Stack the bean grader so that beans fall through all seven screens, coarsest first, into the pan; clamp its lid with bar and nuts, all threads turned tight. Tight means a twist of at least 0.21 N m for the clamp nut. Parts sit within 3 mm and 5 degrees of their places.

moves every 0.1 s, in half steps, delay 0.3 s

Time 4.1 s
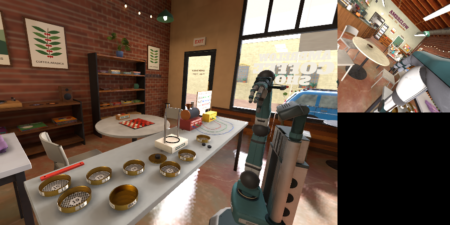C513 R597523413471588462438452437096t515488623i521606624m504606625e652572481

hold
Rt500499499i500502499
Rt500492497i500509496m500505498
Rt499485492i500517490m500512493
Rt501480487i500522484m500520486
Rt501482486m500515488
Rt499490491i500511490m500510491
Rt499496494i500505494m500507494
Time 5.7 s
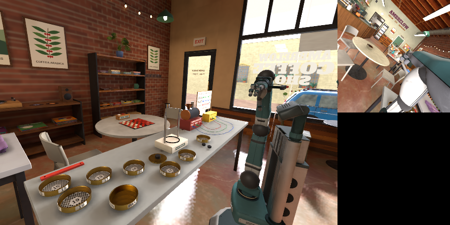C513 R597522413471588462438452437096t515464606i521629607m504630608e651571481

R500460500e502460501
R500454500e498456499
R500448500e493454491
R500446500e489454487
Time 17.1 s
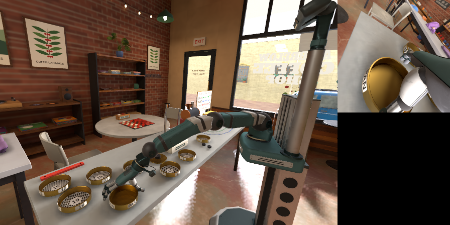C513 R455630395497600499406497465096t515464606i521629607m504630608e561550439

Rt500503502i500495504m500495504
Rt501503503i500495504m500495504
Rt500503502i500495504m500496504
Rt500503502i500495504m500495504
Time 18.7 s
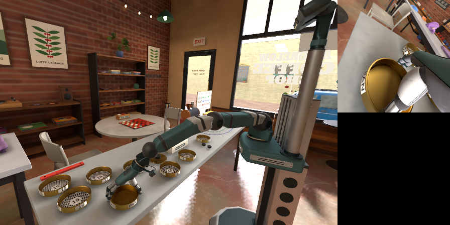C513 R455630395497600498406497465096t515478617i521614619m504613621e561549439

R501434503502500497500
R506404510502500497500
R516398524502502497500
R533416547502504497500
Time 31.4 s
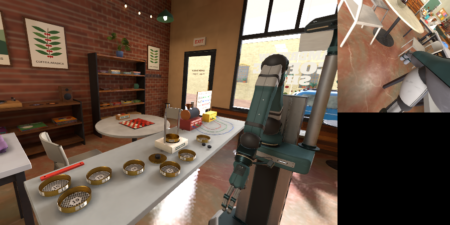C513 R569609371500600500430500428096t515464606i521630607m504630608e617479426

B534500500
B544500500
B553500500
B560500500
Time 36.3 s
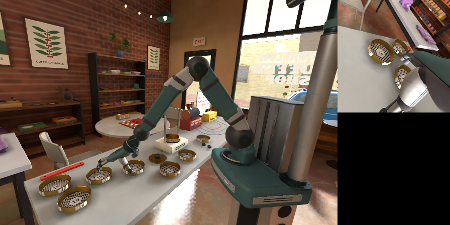C513 R439609408498600500400498505096t515464606i521630607m504630608e525490409

R416508571501510503500
R422516565501510503500
R445532546
R471544525
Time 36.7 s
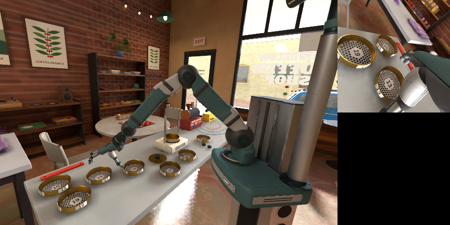C513 R421609423498600500401498513096t515464606i521630607m504630608e516500415

R490532508
R498512503501500503500
hold
hold
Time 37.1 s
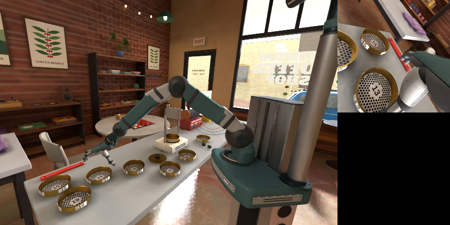C513 R412616431498600500401498517096t515464606i521630607m504630608e509509418

hold
hold
R500500500
hold
hold
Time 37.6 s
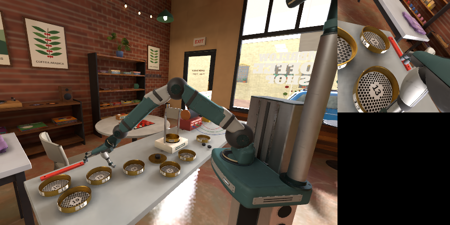C513 R411616431496600501402496517096t515464606i521630607m504630608e509509418

R496528500
R494556499
R496570500
R497560501
R500536500
hold
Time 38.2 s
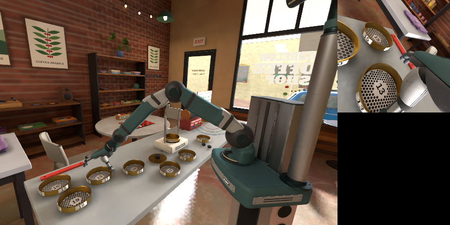C513 R410624431497600501402497517096t515464606i521630607m504630608e507512418

hold
hold
hold
Rt500504505i500495505m500495505
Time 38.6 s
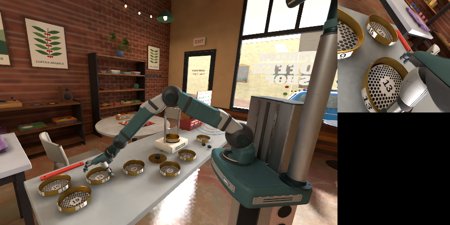C513 R410630431497600501402496517096t515464606i521630607m504630608e504518419

hold
Rt500504504i500495504
Rt500503503i500493505m500495504
Rt500503503i500494505m500495504
Rt500503503i500495504m500495504
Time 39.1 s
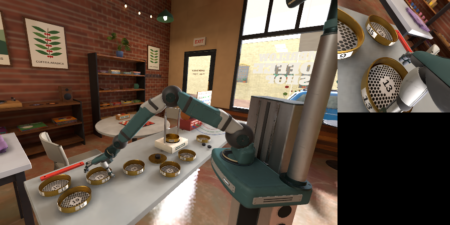C513 R410630431496600501402496517096t515467610i521626611m504626612e504517419

Rt500501500i500495504m500495504
Rt500497497i500493504m500495504
Rt500497497i500494504m500495504
Ri500499500m500495503
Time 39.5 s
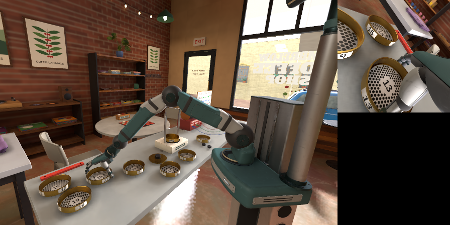C513 R410630431496600501402496517096t515470613i521620616m504620616e504517419

Rm500494503
Ri500501499m500494503
Rm500495503
Rt500508505i500494502m500497500
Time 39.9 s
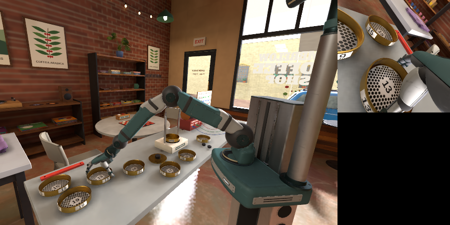C513 R410630431496600501402496517096t515467610i521615619m504614621e504517419

Rt500518510i500487505m500494500
Rt501526512i499481506m500490500
Rt500521509i499483505m500488501
Rt500523508i499478506m500483503
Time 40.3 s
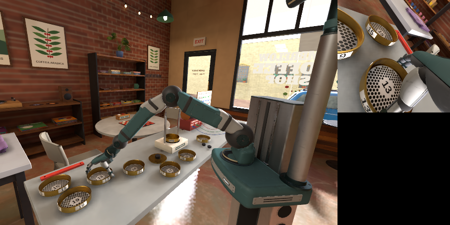C513 R410630431496600501402496517096t516470613i521613619m504611623e504517419

hold
Rm501483503
Rt498520506i499477506
R499496502
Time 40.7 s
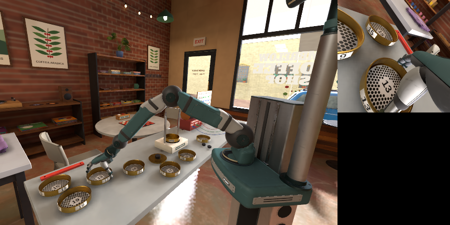C513 R410630431497600500402497517096t517476617i521612619m503611622e504517418

R499470502
R501438503499500497500t497519506
R504408505
R512394507500502496500t496518506m501483503
R533402519499504495500
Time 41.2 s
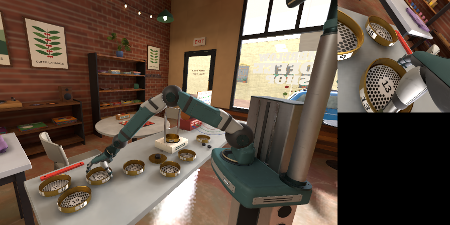C513 R410628431497600500402497517096t517477617i521612620m504611623e505516418

R559422535499508497500
R579452547498512499500t497518505i499477506
R592478552499512497500
R597494555499514497500t497517505m502483502
